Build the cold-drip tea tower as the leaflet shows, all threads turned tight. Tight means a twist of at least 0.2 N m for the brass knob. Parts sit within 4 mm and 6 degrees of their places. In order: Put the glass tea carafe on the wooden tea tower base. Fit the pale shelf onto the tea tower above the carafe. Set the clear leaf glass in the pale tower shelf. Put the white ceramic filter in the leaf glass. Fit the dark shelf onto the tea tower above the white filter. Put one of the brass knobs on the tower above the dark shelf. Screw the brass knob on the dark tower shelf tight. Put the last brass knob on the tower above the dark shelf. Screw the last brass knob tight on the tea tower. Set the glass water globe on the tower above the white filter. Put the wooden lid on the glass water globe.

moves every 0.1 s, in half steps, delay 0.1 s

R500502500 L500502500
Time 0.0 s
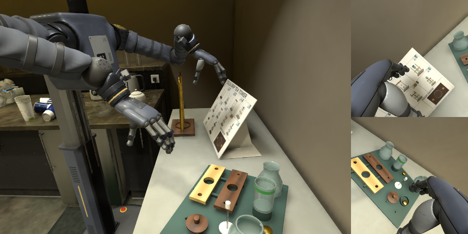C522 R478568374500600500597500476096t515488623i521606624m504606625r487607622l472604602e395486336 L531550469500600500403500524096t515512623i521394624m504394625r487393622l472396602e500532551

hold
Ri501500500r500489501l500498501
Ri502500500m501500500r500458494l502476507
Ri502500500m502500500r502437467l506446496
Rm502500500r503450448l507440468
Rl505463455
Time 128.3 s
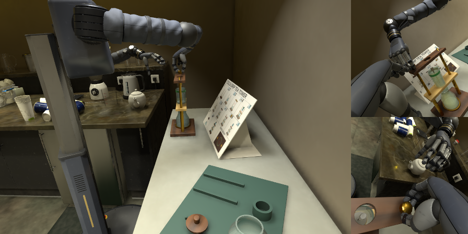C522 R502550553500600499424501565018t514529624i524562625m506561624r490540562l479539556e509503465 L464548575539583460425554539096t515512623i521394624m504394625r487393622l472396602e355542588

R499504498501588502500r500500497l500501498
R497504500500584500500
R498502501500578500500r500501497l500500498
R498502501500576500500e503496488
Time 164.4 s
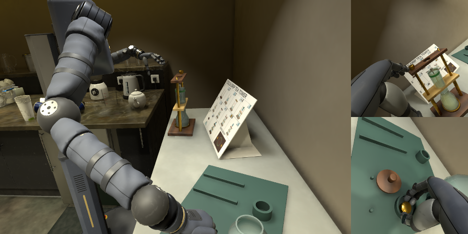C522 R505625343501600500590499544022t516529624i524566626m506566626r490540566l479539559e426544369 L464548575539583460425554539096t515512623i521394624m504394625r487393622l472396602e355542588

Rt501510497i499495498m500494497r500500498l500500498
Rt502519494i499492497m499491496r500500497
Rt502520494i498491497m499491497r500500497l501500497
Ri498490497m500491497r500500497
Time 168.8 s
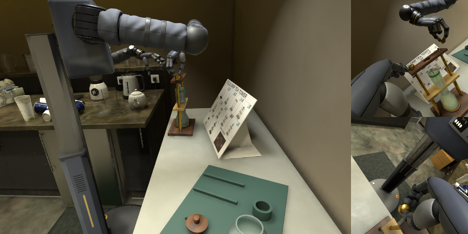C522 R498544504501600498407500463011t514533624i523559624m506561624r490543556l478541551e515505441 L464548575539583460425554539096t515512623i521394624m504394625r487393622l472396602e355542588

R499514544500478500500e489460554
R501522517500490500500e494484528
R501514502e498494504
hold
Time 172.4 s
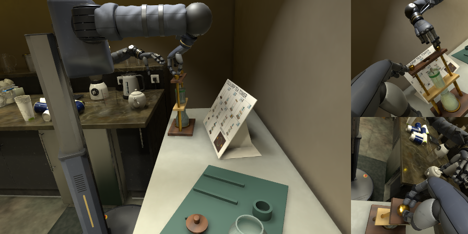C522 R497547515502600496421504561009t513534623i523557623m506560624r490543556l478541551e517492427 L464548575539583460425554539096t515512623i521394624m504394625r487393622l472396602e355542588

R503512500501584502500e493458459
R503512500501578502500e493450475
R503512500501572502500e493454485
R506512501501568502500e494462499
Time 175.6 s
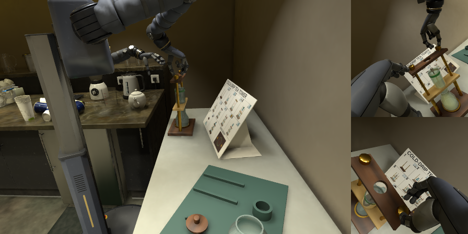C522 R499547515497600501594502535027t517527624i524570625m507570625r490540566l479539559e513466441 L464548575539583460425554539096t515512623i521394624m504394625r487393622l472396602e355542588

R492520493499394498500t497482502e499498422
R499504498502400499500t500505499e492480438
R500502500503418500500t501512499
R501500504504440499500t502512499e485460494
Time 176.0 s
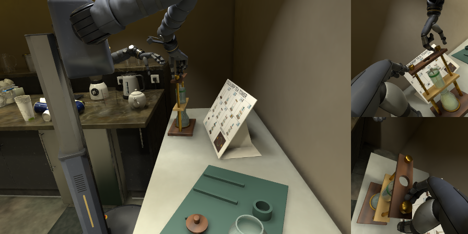C522 R497549514498600497542504591043t513512625i524570625m507570625r490540566l479539559e513465425 L464548574539583460425554539096t515512623i521394624m504394625r487393622l472396602e355542588

R500502503502454499500
R500502500500460500500
R501502502502460499500e495486507
R503502500502458499500e512534483
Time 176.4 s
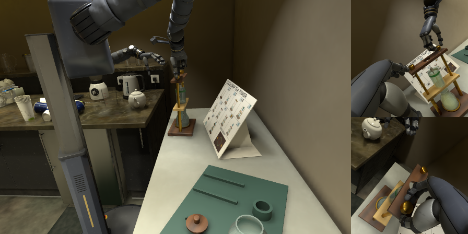C522 R497549514499600497505503600031t515523625i524570625m507570625r490540566l479539559e510456426 L464548575539583460425554539096t515512623i521394624m504394625r487393622l472396602e355542588

R502504499501454502500e526582462
R502504499501448502500e528604461
R500504497500444500500e521604476
R499504498500438500500e516604495
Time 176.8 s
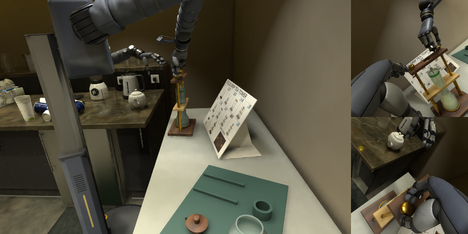C522 R498549515499600498471502596031t515523625i524570625m507570625r490540566l479539559e514470421 L464548575539583460425554539096t515512623i521394624m504394625r487393622l472396602e355542588

R498504501500422500500
R498504501502404499500
R500504503503394500500
R500506503501392502500e502520593
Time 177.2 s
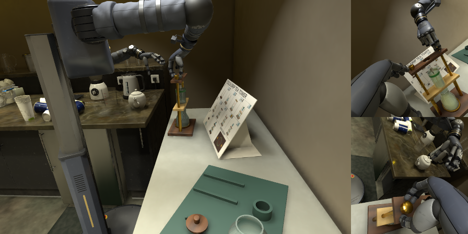C522 R498549514501600498423502564031t515523625i524570625m507570625r490540566l479539559e517488425 L464548575539583460425554539096t515512623i521394624m504394625r487393622l472396602e355542588

R498506501500392500500
R498504501499390498500t500505500i500495500m500495500
R500504500499390498500e484496599
R500504500499402498500t500505500i500495500m500495500 Le500494500
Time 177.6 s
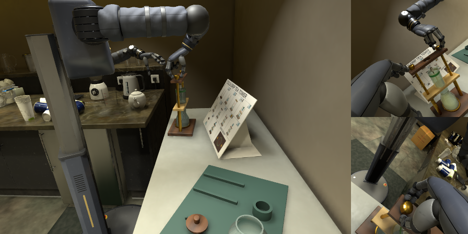C522 R498550515500600500401500489029t515524625i524569625m507569625r490540566l479539559e516493445 L465548575539583460425554539096t515512623i521394624m504394625r487393622l472396602e355543588

R500502500499440498500t500505500i500495500m500495500
Rt500504499i500498500m500499500
Rt501512496i499495498m500496498r500500498l500501498
Rt501520493i498491496m499493496r500500497l501500497
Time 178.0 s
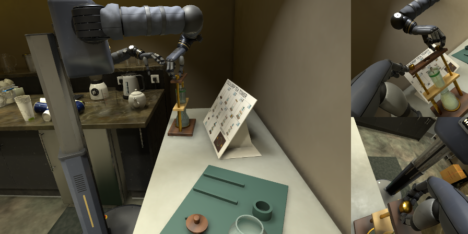C522 R497550515500600500417499445021t515528625i524564626m507563625r490540566l479539559e514491456 L464548575539583460425554539096t515512623i521394624m504394625r487393622l472396602e355542588

Rt502515496i499494498m499495498r500500497l501501497
Rt503516495i499493498m500495498r500500497l501501497
Rt503513496i499494498m500496498r500500497
Rr500500497l500500498
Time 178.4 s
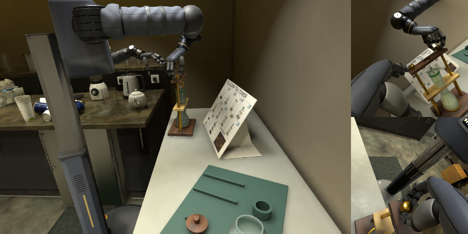C522 R497550515500600500416500445019t515529624i524564625m506563624r490540563l479540556e514491456 L464548575539583460425554539096t515512623i521394624m504394625r487393622l472396602e355542588

R500502497500510500500t502516496i499492498m500494498r500500497l500500498
R500502497500550500500t502514496i499494498m500495498l500500498
R500504497502588499500t503515496i499493498r500501497l500501498
R500504497502604499500t503513496l500501498e517504408
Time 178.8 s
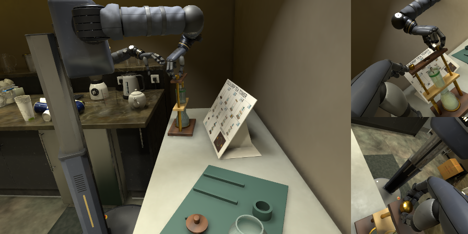C522 R498550515500600499409500459019t514529624i524564625m506563624r490540559l479540553e515492452 L464548575539583460425554539096t515512623i521394624m504394625r487393622l472396602e355542588

R500502497501608502500t503516495
R499502498501610502500t503518495i498491498m500494498r499501499l500501499e507488403
R497502500500608500500t504520493i498490497m500492497
R496502498500606500500r500501499e496468417
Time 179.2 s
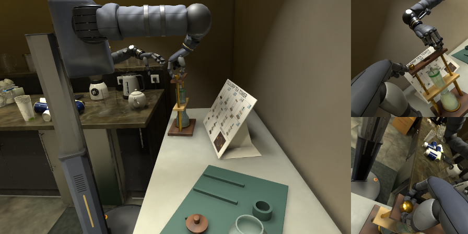C522 R498550515500600499407501537019t514530624i524564625m506563624r490541557l478541551e517491433 L465548575539583460425554539096t515512623i521394624m504394625r487393622l472396602e355542588

R496502498503602500500t504520494r500502499e491444431
R494500499503584500500
R494500499502564499500e491440482
R494500499500556500500
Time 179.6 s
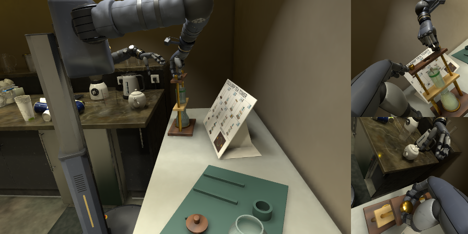C522 R498550515500600500455500589019t514530624i523564625m506563624r490543556l478542551e516482419 L465548574539583460425554539096t515512623i521394624m504394625r487393622l472396602e355542588

R494500499500556500500
R496502501500556500500e495478504
R498502504500554500500e503524495
R499502506500556500500e509556493
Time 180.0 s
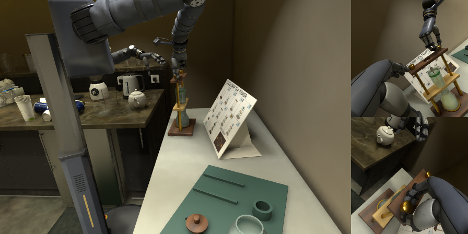C522 R498550515499600499496501600018t514529624i523564625m506562624r490543556l478542551e515473418 L465548575539583460425554539096t515512623i521394624m504394625r487393622l472396602e355542588

R502502506500564497500e509562508
R502502503500578497500t504521493m499494498
R501502502500590497500
R500504503499600498500e509518579
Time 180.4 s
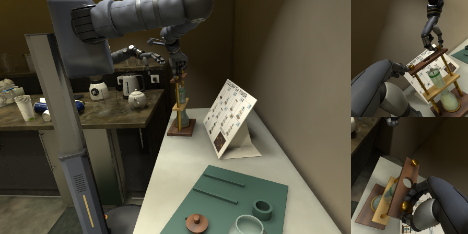C522 R497551514499600500543501590018t516529624i523563625m506561624r490543556l478542551e516484419 L464548574539583460425554539096t515512623i521394624m504394625r487393622l472396602e355542588

R501504504499606498500
R501504504500608497500
R501504504499610498500e489508615 Le500502500
R501504504497610500500e481466614
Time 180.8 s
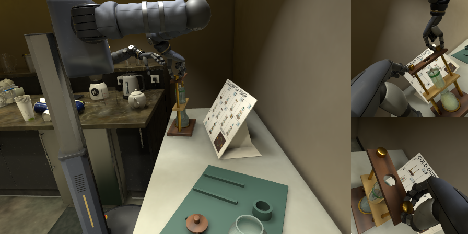C522 R497551514499600501594501535018t515529624i523563625m506561624r490543556l478542551e517489438 L464548574539583460425554539096t515512623i521394624m504394625r487393622l472396602e355542588

R502504506496608498500e471444609
R504504505496608498500e464438597
R507504505499602498500t503516495i499493498m500496498e465446576
R507502505499566498500t501505499i500498500m500498500e479472542
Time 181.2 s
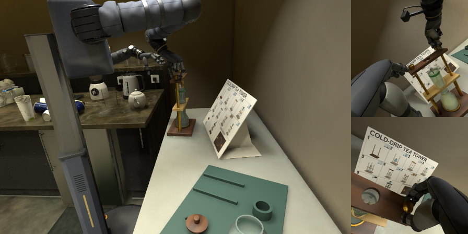C522 R497551514499600501590501456018t514530624i523563625m505562624r490543556l478542551e512480459 L464548575539583460425554539096t515512623i521394624m504394625r487393622l472396602e355542588

R507500502t501499500i500501500m500500499
Rt502498500i500502500m500501500
Rt502497500i500503500m500502500
Rt501498500i500504500m500503500
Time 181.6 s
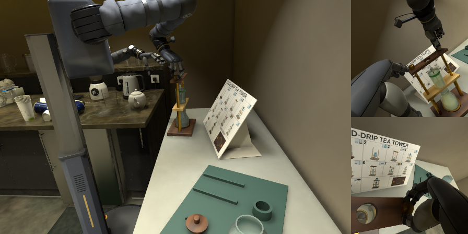C522 R497551515500600501573501432023t513526624i523564625m505564624r490543556l478542551e509476464 L464548575539583460425554539096t515512623i521394624m504394625r487393622l472396602e355542588

Rt500498500i500502500
R500502500500492500500i500501500m500503500r500499502l500499501
R500502500500452500500t501499500i500501500r500498504l501498503
R502502499500406500500m501502501r500497505l501498506e509468460
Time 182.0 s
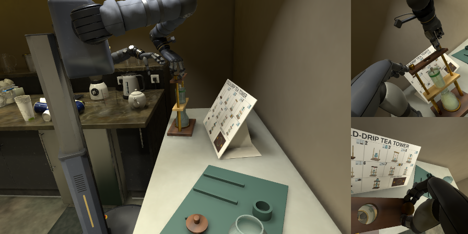C522 R497550515500600500575500434028t514524624i523568625m505567624r490543556l478542551e509476464 L464548575539583460425554539096t515512623i521394624m504394625r487393622l472396602e355542588

R500500497500386500500i500502500m501502501r500499506l500500504
R499500496502382499500l500499502e515464419
R499502498502382499500r500501503l500500502
R499502498500382500500r500500502e515480389
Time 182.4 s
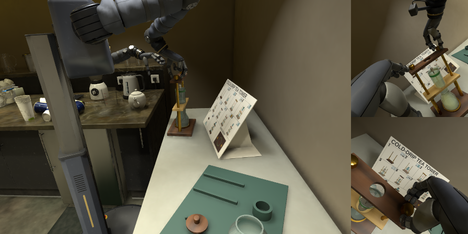C522 R498550515500600500600500506031t515524624i523570625m506569625r490541563l478540556e512470452 L464548575539583460425554539096t515512623i521394624m504394625r487393622l472396602e355542588

R500502500500382500500
R500500500501384502500r500499501l500500501e498482397
R500502497501396502500
R500500500501410502500r500500501e483456465
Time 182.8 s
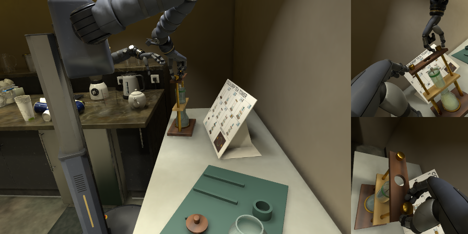C522 R497551515500600499559501581031t515524624i523570625m506570625r490541565l478540558e514466430 L465548575539583460425554539096t515512623i521394624m504394625r487393622l472396602e355542588

R498502501501424502500l501500501
R501500504501446502500
R502500503500466500500e471436541
R504500502502476499500l500499501e479458532
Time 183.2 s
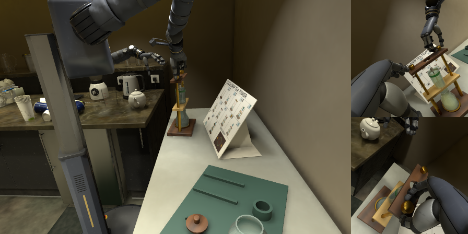C522 R497551514499600499506501600031t515524624i523570625m506570625r490540566l479540559e510455428 L464548575539583460425554539096t515512623i521394624m504394625r487393622l472396602e355542588

R503502500502478499500e505512491
R502502499500476500500
R502504496500476500500e528566458
R500502497500476500500
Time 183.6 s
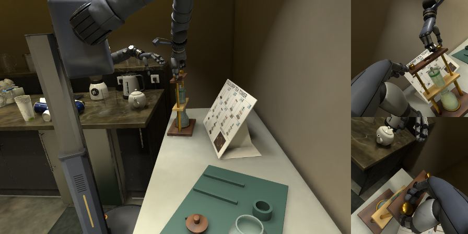C522 R497550515500600500488500599031t515524624i523570625m506570625r490540566l478539560e510455428 L464548575539583460425554539096t515512623i521394624m504394625r487393622l472396602e355542588

R499502498500476500500
R498502501500474500500e516562475
R498502501500466500500e517584476
R500502500500442500500e518612484
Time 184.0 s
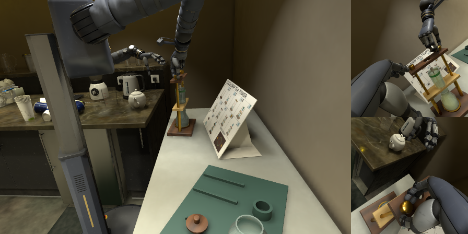C522 R497550515500600500470500595031t515524624i523570625m506570625r490540566l478539560e514468421 L464548575539583460425554539096t515512623i521394624m504394625r487393622l472396602e355542588

R502504499500420500500e515618509
R503504498500404500500
R500502500500392500500
R497502502500384500500
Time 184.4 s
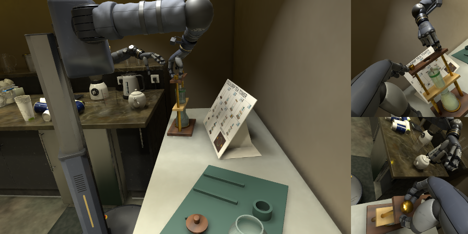C522 R498550514500600500425500566031t515524624i523570625m506570625r490540566l478539560e517490424 L465548574539583460425554539096t515512623i521394624m504394625r487393622l472396602e355542588

R495502504499380498500t500501500m500499500e495508611
R497500502499380498500t500505500i500492500m500495500
R499500498499382498500i500491500e482488600
R500502497499412498500t500504500i500496500m500495500
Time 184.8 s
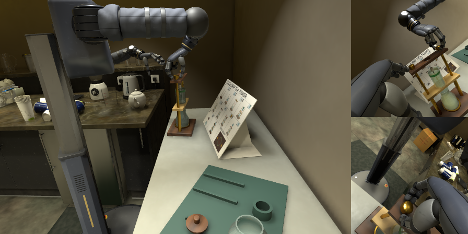C522 R497550515500600500401500484028t515525624i523568625m506568625r490540566l478539560e516494445 L464548575539583460425554539096t515512623i521394624m504394625r487393622l472396602e355542588

R502502499498458497500t499500500
Rt500508498i499496499m500497499r500500499l500500499
Rt501516496i499492498m500494497r500500497l501500497
Rt501514496
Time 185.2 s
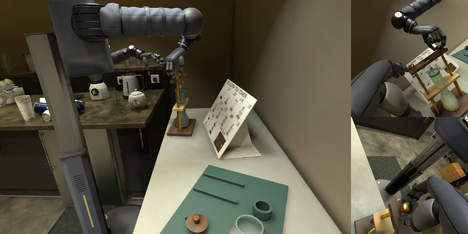C522 R497550515500600500415500447021t515528624i523564625m506564626r490540566l478539560e514493455 L464548575539583460425554539096t515512623i521394624m504394625r487393622l472396602e355541587

Rt501514496i499491498m500493497r500500497l501501497
Rt502515496r500500497l501501497
Rt501513496r500500497
Rr500500497l500500498
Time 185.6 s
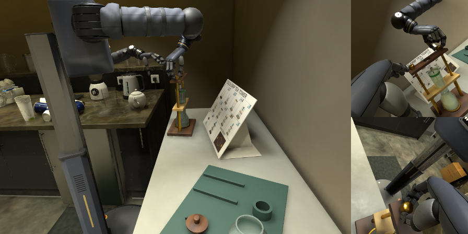C522 R497550515500600499415500447019t515530624i524563626m507563625r490540561l479540555e514493455 L464548575539583460425554539096t515512623i521394624m504394625r487393622l472396602e355541587

Rr500500497l500500498
R502502499500508500500t502516495i499491497m499492497l500500498
R502504499500536500500t502518495i498490497m499491497r500501498l500501498
R502504499502564499500t502514496i499492497m500493497
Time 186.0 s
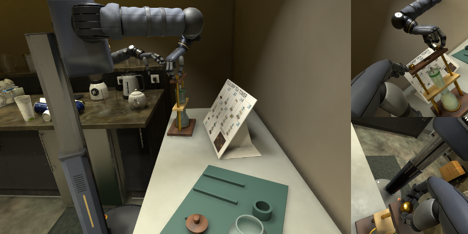C522 R497550515500600499412500452018t515530624i524563625m506563625r490540558l479540553e514493454 L464548575539583460425554539096t515512623i521394624m504394625r487393622l472396602e355541587

R502504499503576500500m500494498r499501498l500501499e513504436
R502504499501578502500t503516496i498491497m500493498r499501499l500501499
R502504499500580500500t503518495i498490497m500492497
R500504500500580500500t504520493i498489496m500491496r500502499e506492427
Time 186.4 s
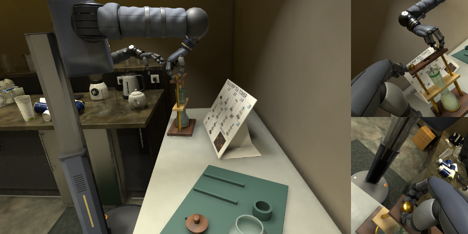C522 R497550515500600499400500506018t514530624i524563625m506563625r490542557l478541551e516494442 L464548575539583460425554539096t515512623i521394624m504394625r487393622l472396602e355541587

R499504498500578500500i498488496
R500504497500578500500
R500504500502580499500
R500502500502580499500e495470442
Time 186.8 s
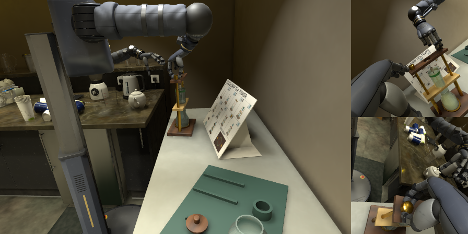C522 R497550515500600499421501561017t515530624i524563625m506563625r490543556l478542551e517493427 L464548575539583460425554539096t515512623i521394624m504394625r487393622l472396602e355541587

R499502496502578499500
R498502494500578500500
R501502494501574502500
R502500496501570502500e495484481
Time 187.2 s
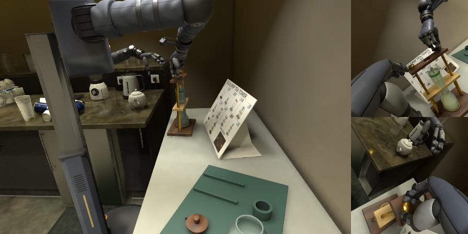C522 R497550514500600499468500595018t515530624i524563625m506563625r490543556l478542551e516486416 L464548575539583460425554539096t515512623i521394624m504394625r487393622l472396602e355542587

R502500499499570498500e500524490
R501502504499574498500
R502502503500578500500
R500502500500580500500
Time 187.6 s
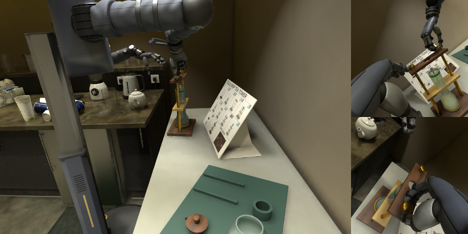C522 R497551514499600500521500598018t516530624i524563625m506562625r490543556l478542551e516488414 L464548574539583460425554539096t515512623i521394624m504394625r487393622l472396602e355541587

R499504498499580498500
R500504500499580498500
R500504500500580500500
R499504498500580500500e503508582
